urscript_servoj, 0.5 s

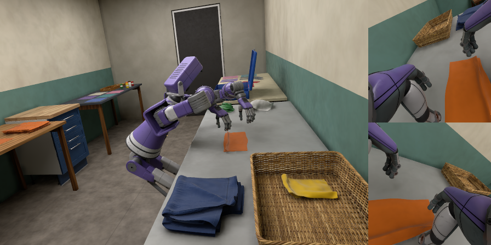R joints 151 36 -94 136 -98 108 -46, 432 -109 117, 5 4 -100, 79 -62 1, 60, tips 15 10 124, 21 84 125, 4 84 125, -13 85 122. L joints 122 33 -67 98 85 -73 11, 556 7 118, -5 -4 -100, -58 81 0, 60, tips 15 -9 124, 21 -84 125, 4 -84 125, -12 -85 121. Torso joints 255. Base. Camera 561 -1602 608, -23 93 -28, 97 20 -12
servoj([2.6359, 0.6281, -1.6413, 2.3669, -1.7070, 1.8891, -0.8037]) # right
rq_move(97) # right
set_thumb([0.015, 0.010, 0.124]) # right
set_index([0.021, 0.084, 0.125]) # right
set_middle([0.004, 0.084, 0.125]) # right
set_ring([-0.013, 0.085, 0.122]) # right
servoj([2.1309, 0.5726, -1.1769, 1.7124, 1.4885, -1.2767, 0.1941]) # left
rq_move(96) # left
set_thumb([0.015, -0.009, 0.124]) # left
set_index([0.021, -0.084, 0.125]) # left
set_middle([0.004, -0.084, 0.125]) # left
set_ring([-0.012, -0.085, 0.121]) # left
set_torso([0.255])
set_base([0.000, 0.000, 0.0000])

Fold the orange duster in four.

servoj([2.6846, 0.4671, -1.7392, 2.2690, -1.5959, 1.8903, -0.5110]) # right
rq_move(96) # right
set_thumb([0.015, 0.009, 0.124]) # right
servoj([2.0897, 0.4654, -1.1467, 1.5384, 1.6610, -1.3023, -0.1947]) # left
rq_move(95) # left
set_middle([0.004, -0.085, 0.125]) # left
